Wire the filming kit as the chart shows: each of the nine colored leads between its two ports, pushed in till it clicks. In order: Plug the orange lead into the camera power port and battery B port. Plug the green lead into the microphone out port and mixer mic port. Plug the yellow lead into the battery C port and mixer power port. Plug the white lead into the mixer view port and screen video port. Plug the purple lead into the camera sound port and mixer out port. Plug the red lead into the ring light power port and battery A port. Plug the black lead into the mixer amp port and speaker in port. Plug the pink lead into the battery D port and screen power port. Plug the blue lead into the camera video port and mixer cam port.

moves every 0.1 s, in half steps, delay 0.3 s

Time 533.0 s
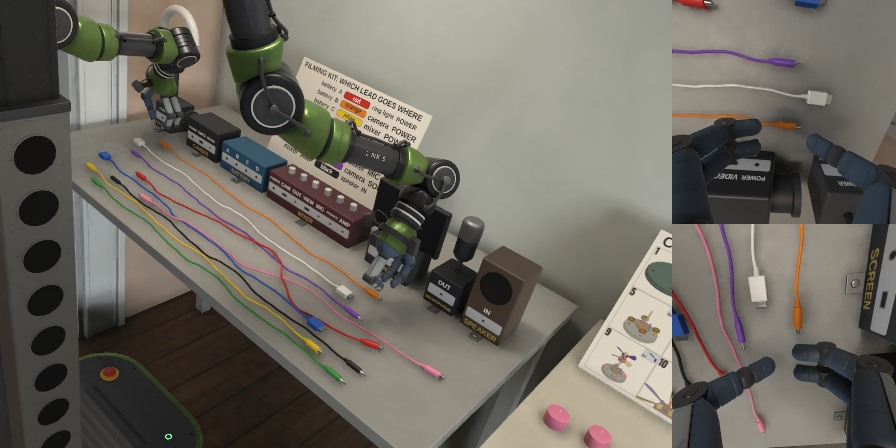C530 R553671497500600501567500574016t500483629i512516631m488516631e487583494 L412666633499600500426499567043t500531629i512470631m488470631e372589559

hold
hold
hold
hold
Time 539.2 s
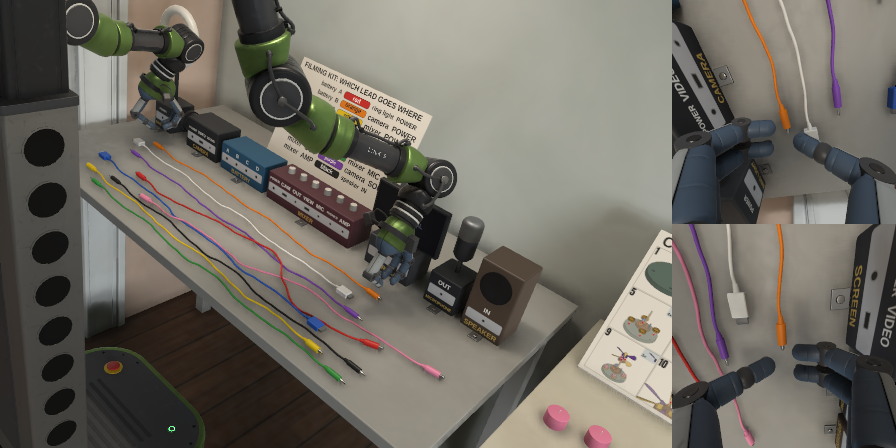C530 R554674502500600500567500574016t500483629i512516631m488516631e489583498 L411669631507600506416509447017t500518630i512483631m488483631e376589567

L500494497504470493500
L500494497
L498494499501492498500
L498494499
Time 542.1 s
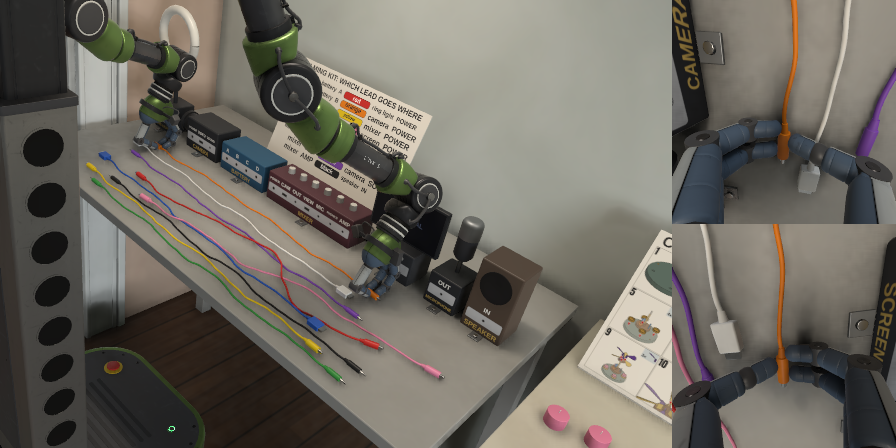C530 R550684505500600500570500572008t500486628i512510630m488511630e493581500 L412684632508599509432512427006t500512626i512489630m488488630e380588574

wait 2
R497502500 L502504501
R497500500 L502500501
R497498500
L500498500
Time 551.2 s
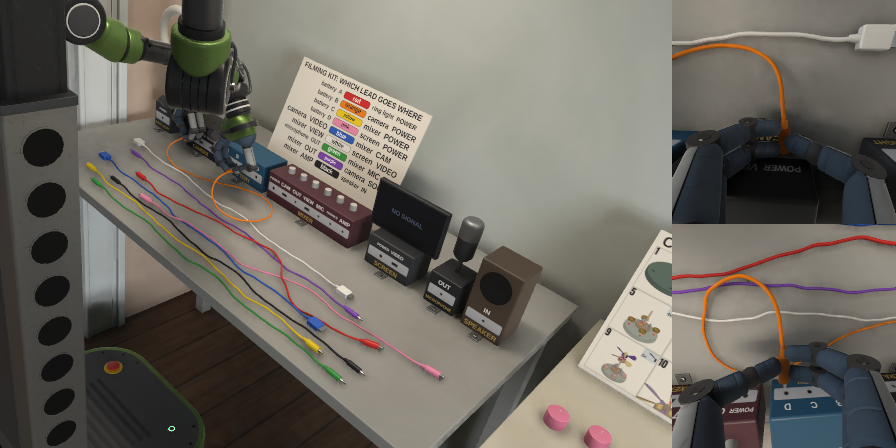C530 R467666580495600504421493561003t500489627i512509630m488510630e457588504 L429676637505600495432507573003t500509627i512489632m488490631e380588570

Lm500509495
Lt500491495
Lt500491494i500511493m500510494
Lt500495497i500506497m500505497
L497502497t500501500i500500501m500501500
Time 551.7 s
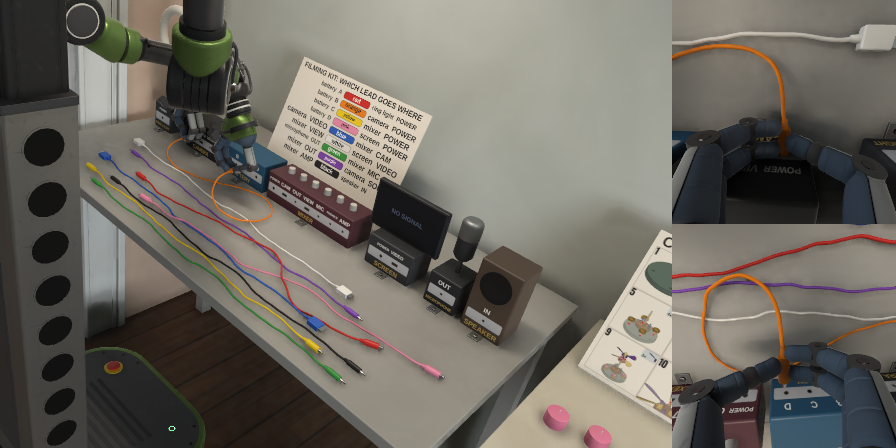C530 R467666580495600504421493561003t500489627i512509630m488510630e457588504 L429676636505600495432507573003t500509627i512489631m488490631e380588570

L498502499t500502500i500498500m500498500
L498500499t500503500i500497500m500497500
L498498499t500504500i500496499m500496500
L500492500t500504501i500496500m500496500
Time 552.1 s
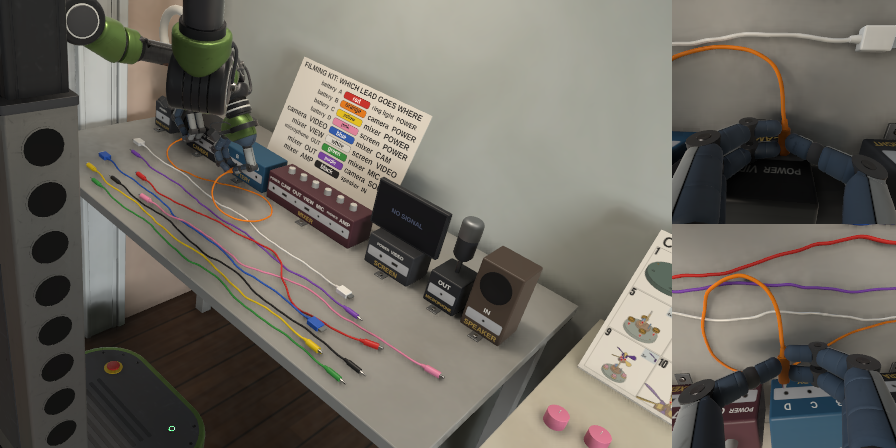C530 R467666579495600504421493561003t500489627i512509630m488510630e457588504 L429676636505600495432507573004t500510627i512488632m488489631e380588570

L500488500i500496500m500496500
L500486497t500502502i500498500
L495484493t500502502i500499499
L489476491
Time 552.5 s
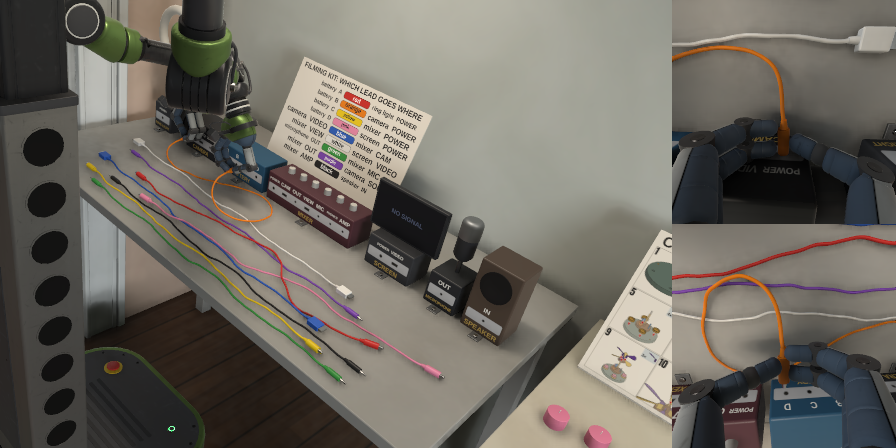C530 R467666580495600504421493560003t500489627i512509630m488510630e457588504 L429675637505600495432507573013t500515627i512484632m488484631e380588570

L483474489502494501500t500502501
L479474488502484501500
L476476488500472503500
L472482487499464502500
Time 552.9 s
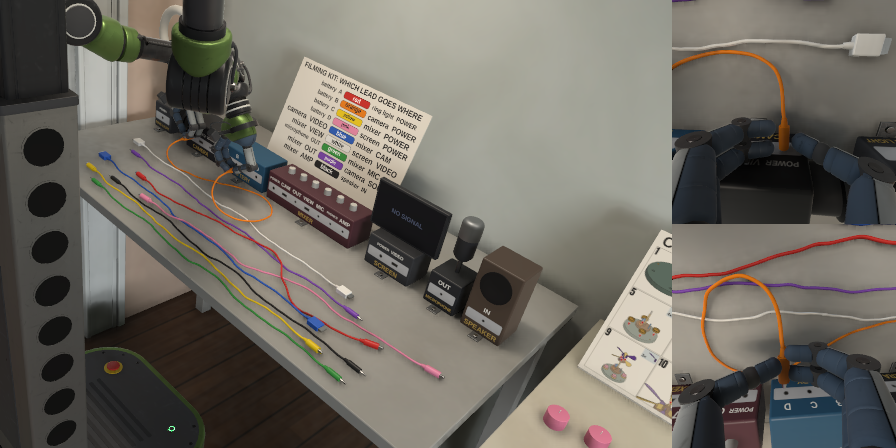C530 R467666580495600504421493561003t500489627i512509630m488510630e457588504 L427672636505600495432507573016t500516629i512483631m488483631e378589568

L470486485499458502500
L467490483500456503500
L466490484500454503500
L466492484500454503500
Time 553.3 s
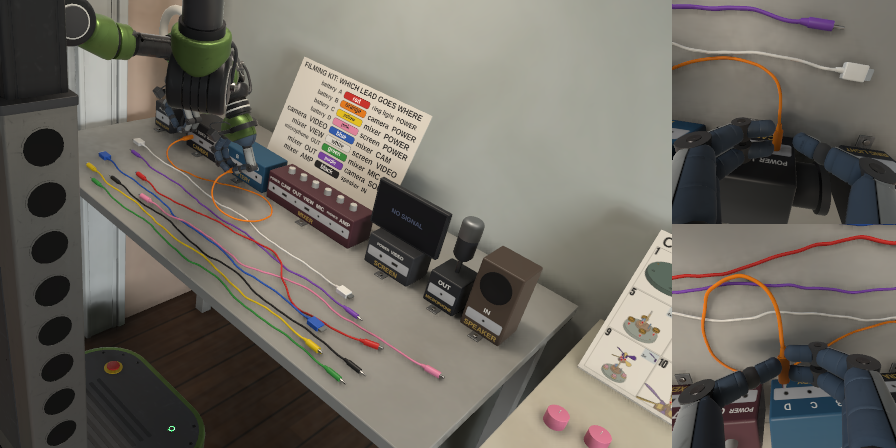C530 R467666580495600504421493561003t500489627i512509630m488510630e457588504 L422669633505600496417506556017t500517629i512483631m488483631e376589566

L466494484500456503500
L467494483500456503500
L467494483499456502500
L469494481499454502500
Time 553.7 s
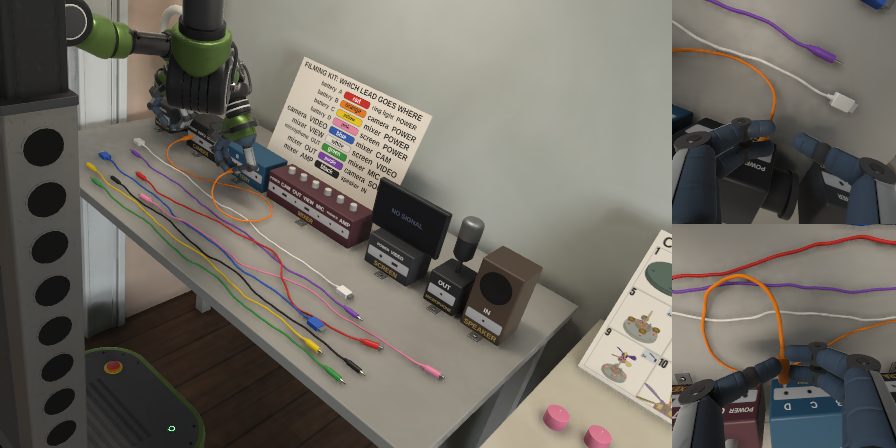C530 R467666580495600504421493561003t500489627i512509630m488510630e457588504 L417668631504600498406505532017t500517629i512483631m488483631e375589565

L469492481500454503500
L469492481500454503500
R495500503 L470490480500454503500
R487500510 L468492479499456502500
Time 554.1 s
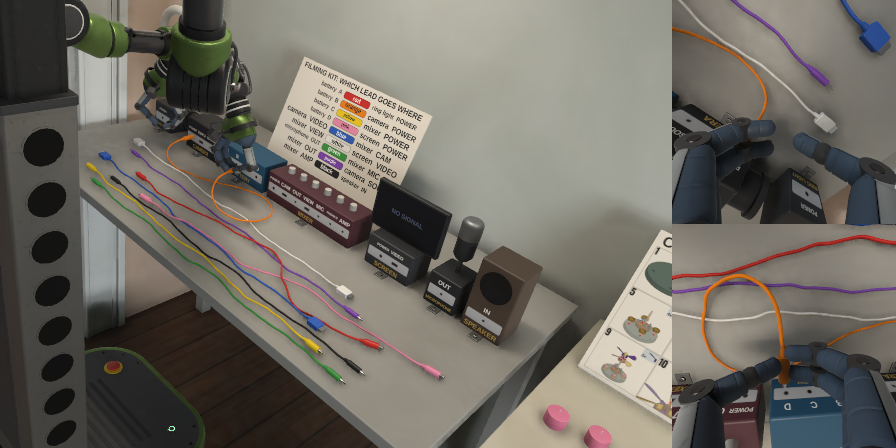C530 R467666580495600504421493561003t500489627i512509630m488510630e457588504 L412667629504600498401504509017t500517629i512483631m488483631e374589564

R471504525 L468490479500456500500
R453510547 L468490479504458495500
R443520564 L471490478506458492500
R444528576 L470490477508460491500
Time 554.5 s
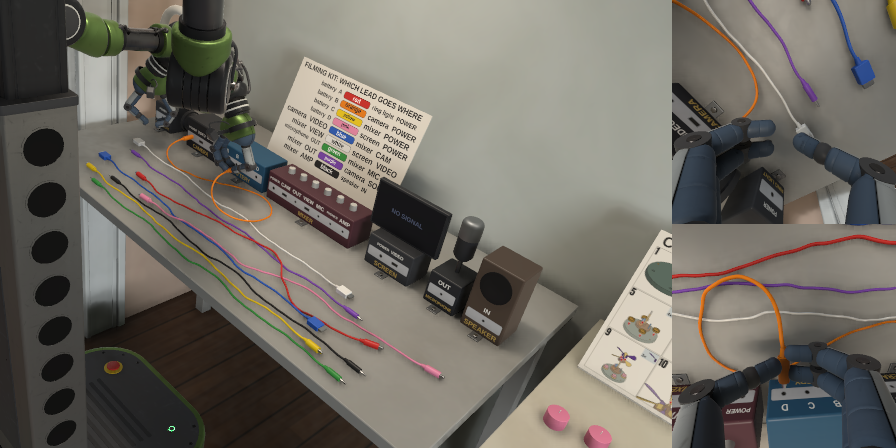C530 R464667582495600504421493561003t500489627i512509630m488510630e456587506 L406665625504600500402504480017t500517629i512483631m488483631e372589561

R464536574 L470490477509460489500
R490540568 L470490477509458489500
R511536552 L473490477508456491500
R520524535 L476490479509456492500
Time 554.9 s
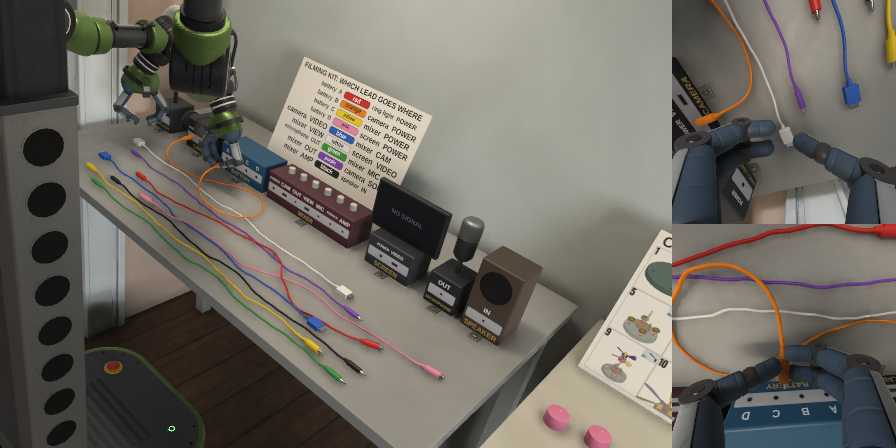C530 R456672595495600504421494561003t500489627i512509630m488510630e453584521 L401664622509599506410510458017t500517629i512483631m488483631e369588555

R519514521 L479492482508458494500
R512506513 L484494484505460494500
R508502506 L491496489504470495500
L495498493
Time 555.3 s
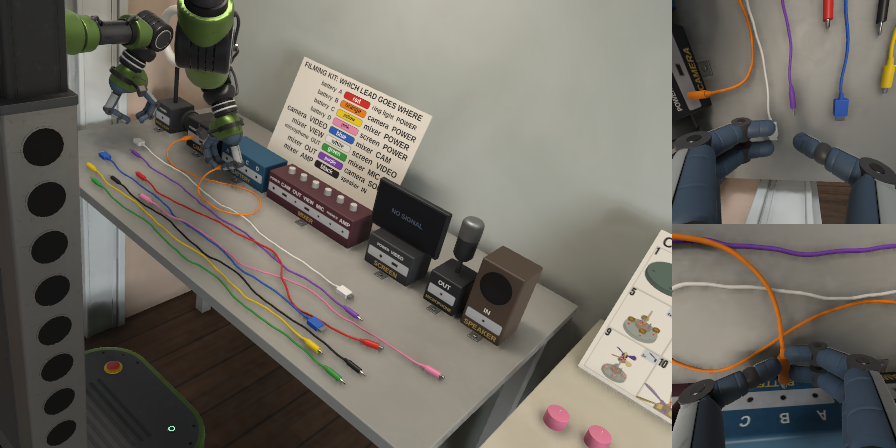C530 R458676601495600504421493561003t500489627i512509630m488510630e453579533 L397662619511599512422516439017t500517629i512483631m488483631e366587548

hold
R500498500 L500498500500498500500
hold
hold
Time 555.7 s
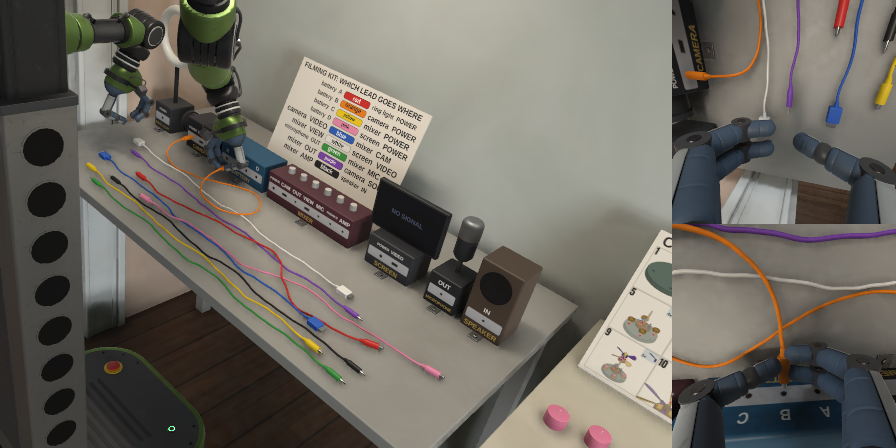C530 R459677602495600504421493561003t500489627i512509630m488510630e453578535 L396662618511598515431518430017t500517629i512483631m488483631e366586546

hold
hold
hold
R501498496
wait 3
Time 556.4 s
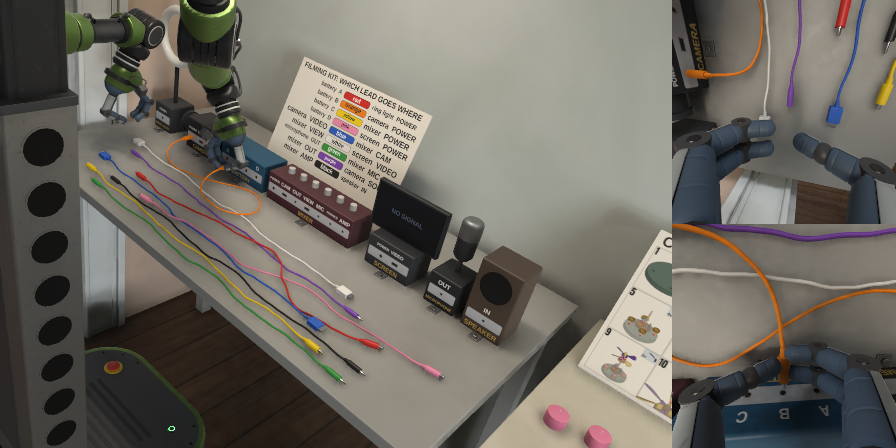C530 R459677602495600504421493560003t500489627i512509630m488510630e453578535 L396662618511598515432518429017t500517629i512483631m488483631e366586546

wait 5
R504498501495500506500
R507498504489500509500
R511498509489500509500
R511500509
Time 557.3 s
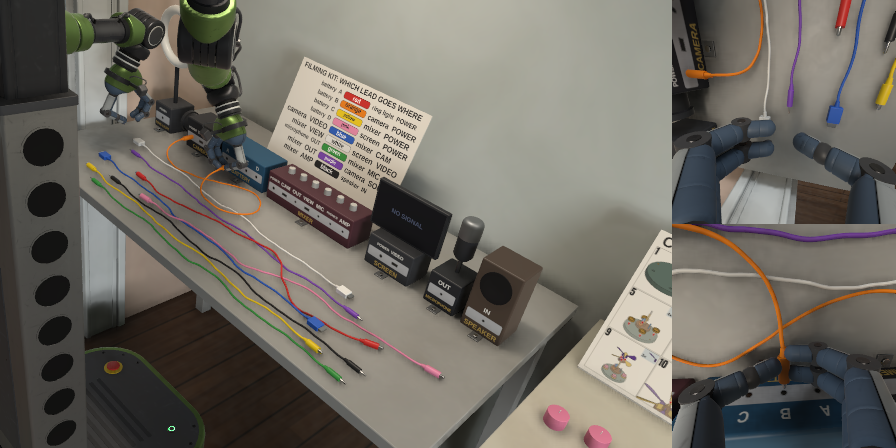C530 R459677602494600504421493561003t500489627i512509630m488510630e454578535 L396662618511598515432518429017t500517629i512483631m488483631e366586546

R509498511
R509496508
R511496509
R512496510
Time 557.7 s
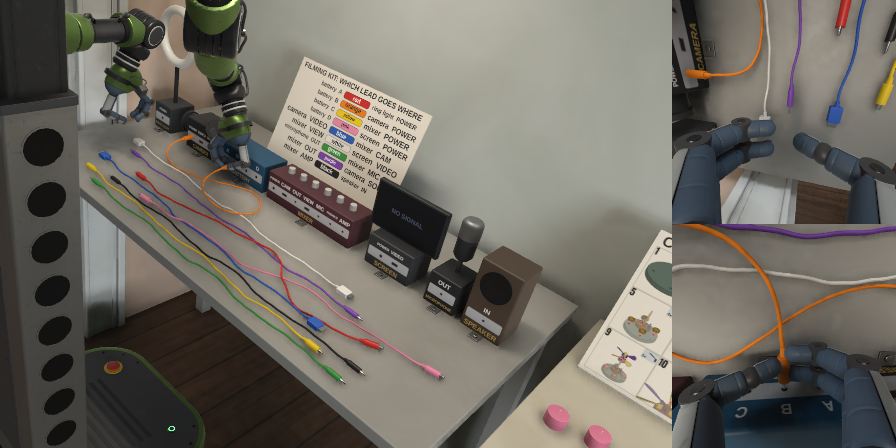C530 R461677604490599499421493561003t500489627i512509630m488510630e455574542 L396662619511598515432518429017t500517629i512483631m488483631e366586546

R514494514
R516494516
R519494518
R519492518
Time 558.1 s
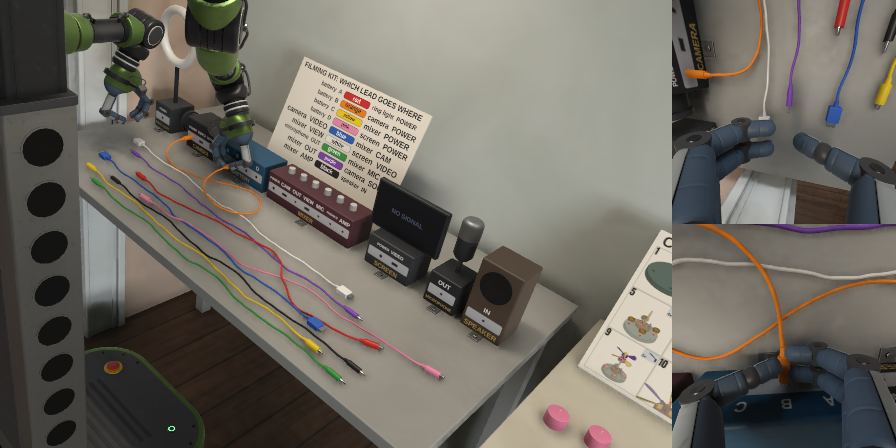C530 R462677604490599498421493561003t500490627i512509630m488510630e455572544 L396662618511598515432518429017t500517629i512483631m488483631e366586546

R514492514
R514492514503502500500
R509494511
R505496507
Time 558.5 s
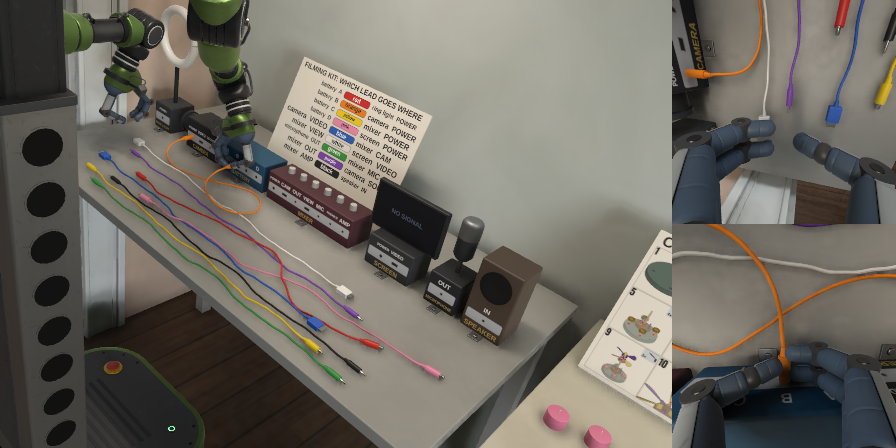C530 R462677605490599498421493561003t500490627i512510631m488511631e456570546 L396662618511598515432518429017t500517629i512483631m488483631e366586546

R502498501
R498500499
hold
R498498499
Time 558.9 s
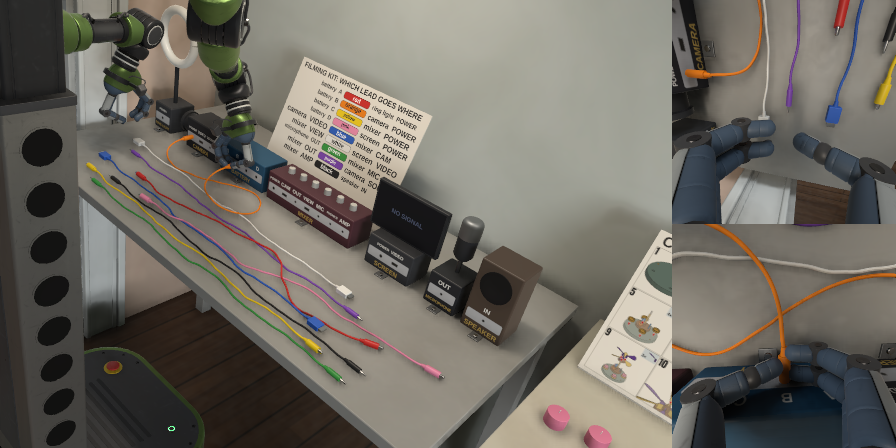C530 R462677605490599499421493561003t500490626i512510631m488511631e456571546 L396662618511598515432518429017t500517629i512483631m488483631e366586546

R500498497
hold
hold
Rt500506497i500493496m500492496
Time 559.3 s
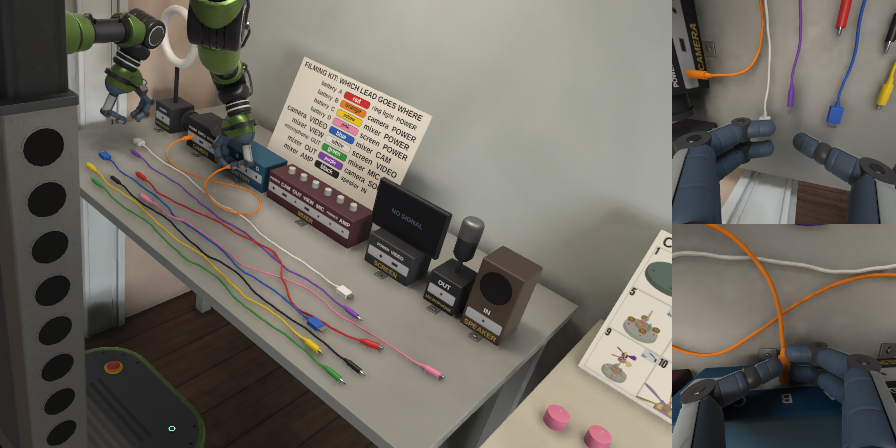C530 R462677605490599499421493561003t500490626i512510630m488511631e456572545 L396662618511598515432518429017t500517629i512483631m488483631e366586546

Rt500505498i500494496m500493496 L494500495t500499500i500501500m500501500
R500500500t500500501i500499498m500498498 L481502492499500502500
Rt500495502i500505500m500504499 L456508487495498503500
Rt500493502i500507500m500505499 L427516481491498508500
R501496498t500493503i500507501m500506500 L404522477488498508500
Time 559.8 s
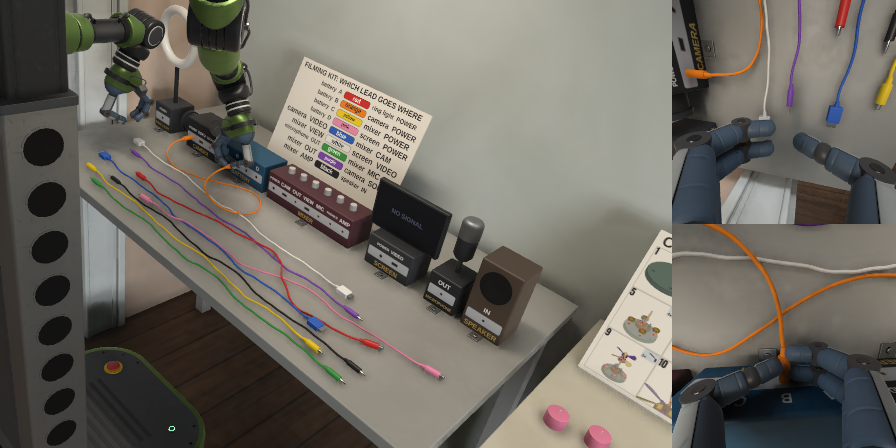C530 R462677605490599499421493561005t500489627i512510630m488511631e456572544 L394662618510598515432518429015t500517629i512484631m488484631e366586545

R501490498t500494502m500504501 L393524472487498510500
R500482494t500499500i500501500m500501500 L394524471487496510500
R496474489t500501500i500499500m500499500 L401522471488496511500
R489466470 L420520477489498509500
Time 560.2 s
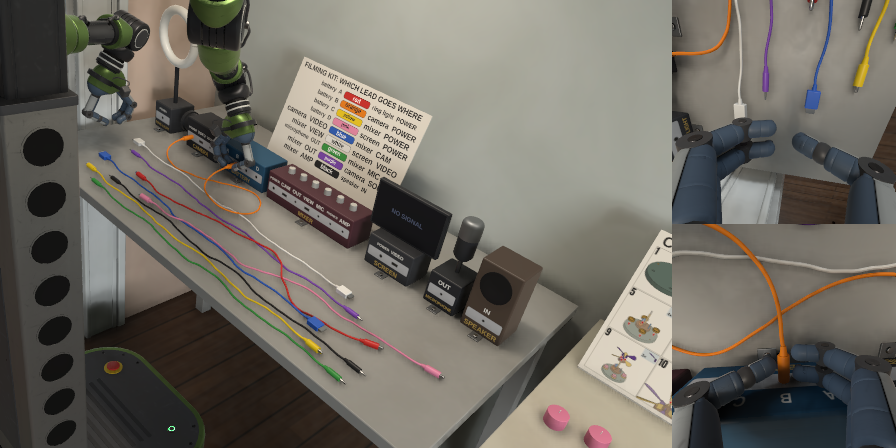C530 R462676606490599499421493561018t500482630i512517631m488517631e456572544 L379666614506600508432510427015t500516629i512484631m488484631e369586542

R481458439 L442516482491498508500
R481462408500506500500 L465512489494500508500
R489472386500516500500 L480510493
R505486379498526499500
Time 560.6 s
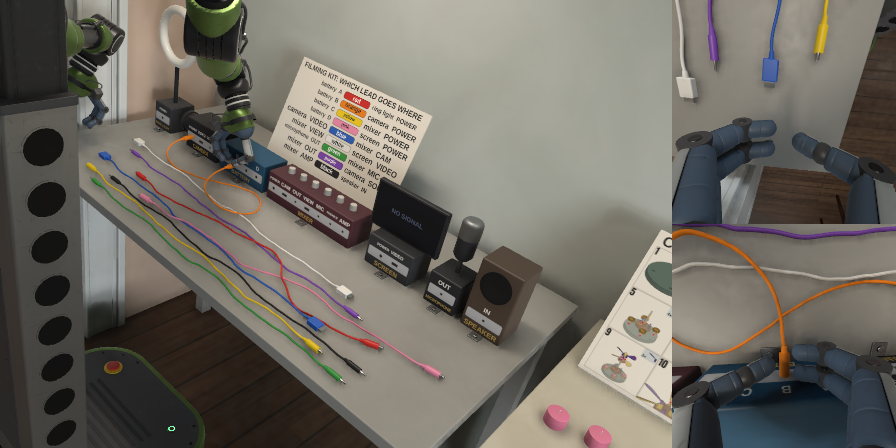C530 R461671602490599499421493561016t500483630i512516631m488516630e455578534 L367669611503600502433503426015t500516629i512484631m488484631e374586541

R524494376498536499500
R540500379498542499500
R548500381498544499500 L498500499
R550502382500544500500
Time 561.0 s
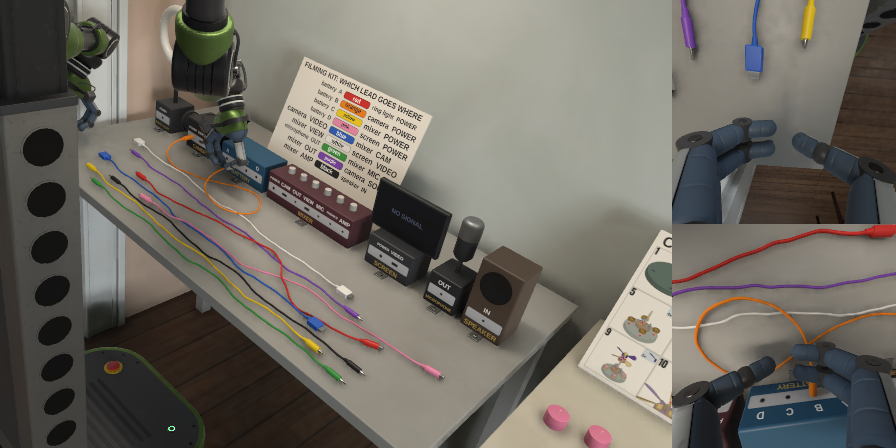C530 R461668583491600500430493571016t500483630i512516631m488516630e456586512 L364671610500600500433500426015t500516629i512484631m488484631e374586542

R551502384503542500500
R551502384504542498500
R550500385503544497500
R550500385500544497500
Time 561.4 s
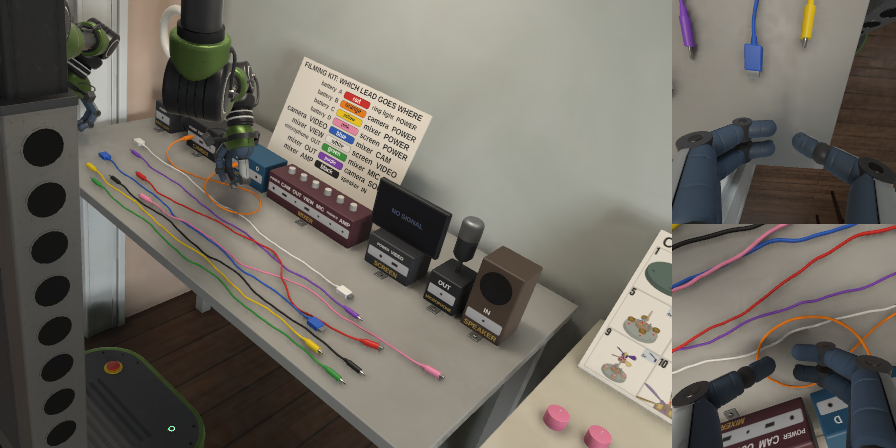C530 R469668563491600503450493586016t500483630i512516631m488516630e457589494 L364671610500600500433500426015t500516629i512484631m488484631e374586542

R549502387497546497500
R549502387494546498500
R549502387493546496500
R550502385491546498500
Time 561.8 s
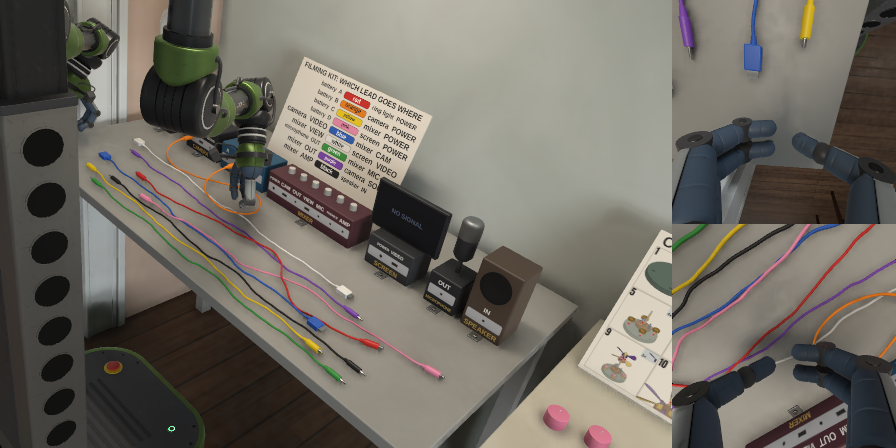C530 R478668544493600506474492596016t500483630i512516631m488516630e453588478 L364671610500600500433500426015t500516629i512484631m488484631e374586542

R550502385491546498500
R552502386491546498500
R552502386493546496500
R552502386495544496500
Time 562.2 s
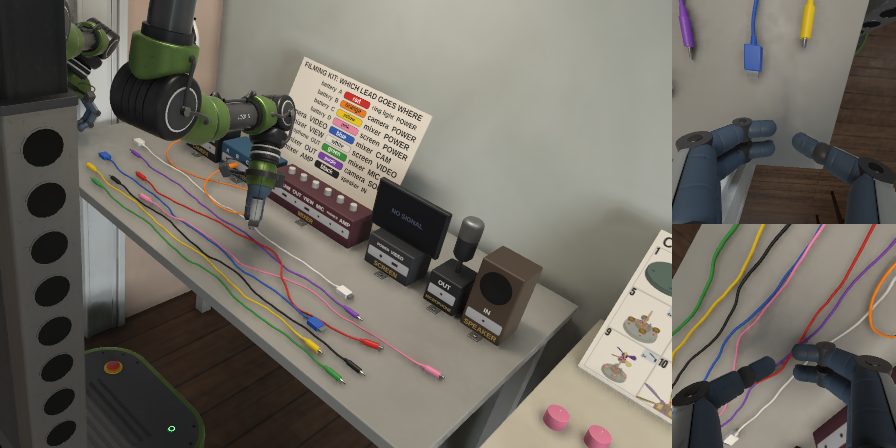C530 R487668525495600504501496600016t500483630i512516631m488516630e444586472 L364671610500600500433500426015t500516629i512484631m488484631e374586542

R552500386495544496500
R552500386495544496500
R552502386495544496500
R549504392495544496500
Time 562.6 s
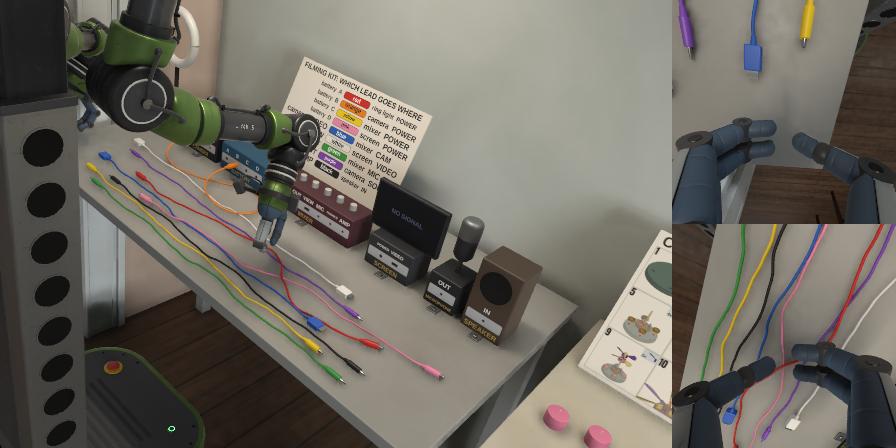C530 R497669503497600503530498595016t500483630i512516631m488516630e434585476 L364671610500600500433500426015t500516629i512484631m488484631e374586542

R546504400495544496500
R537506416494542498500
R528508440496540499500
R517508462496530499500
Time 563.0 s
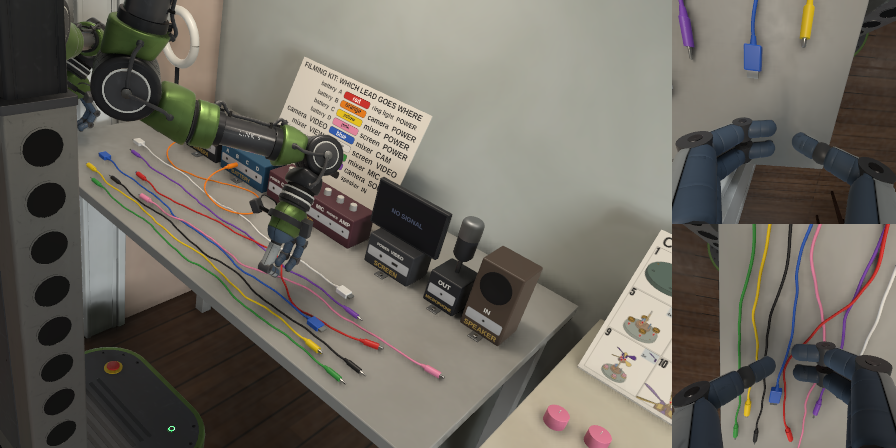C530 R504669487499600502551499586016t500483630i512516631m488516630e433586486 L364671610500600500433500426015t500516629i512484631m488484631e374586542

R510508479
hold
R501504496
hold
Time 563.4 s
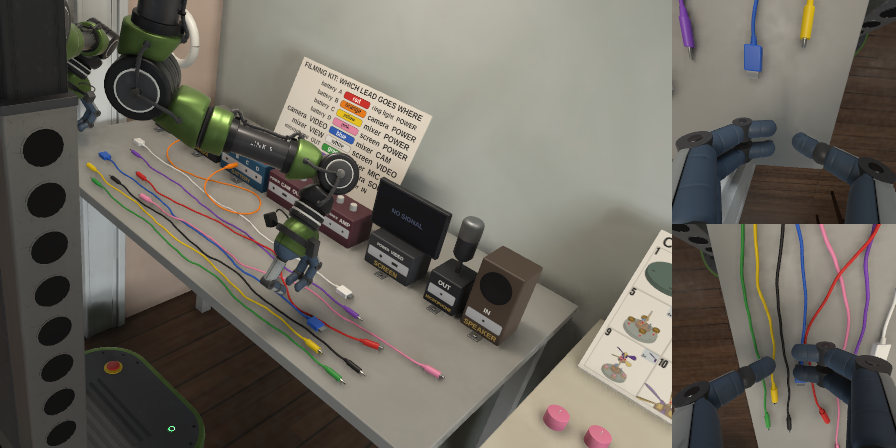C530 R507671479500600500567500575016t500483630i512516631m488516630e438587490 L364671610500600500433500426015t500516629i512484631m488484631e374586542

R501500498
hold
hold
hold
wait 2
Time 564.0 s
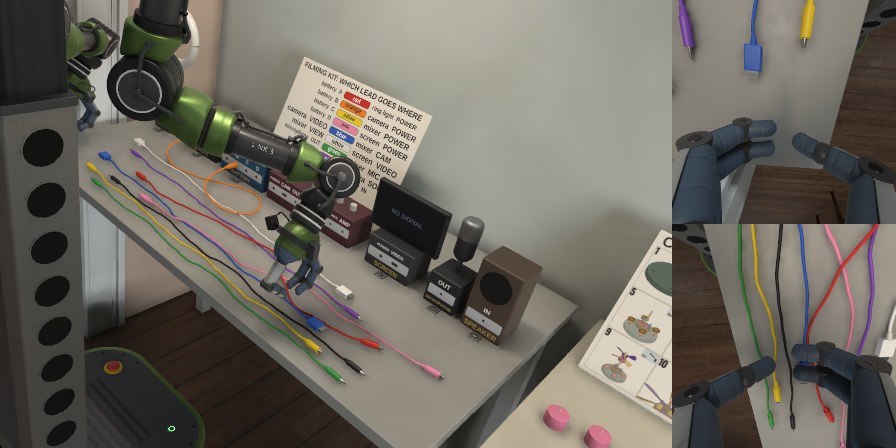C530 R508671479500600500567500575016t500483630i512516631m488516630e438587491 L364671610500600500433500426015t500516629i512484631m488484631e374586542

R499500502
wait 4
B498493500
B495480500
B492465500
B490454500
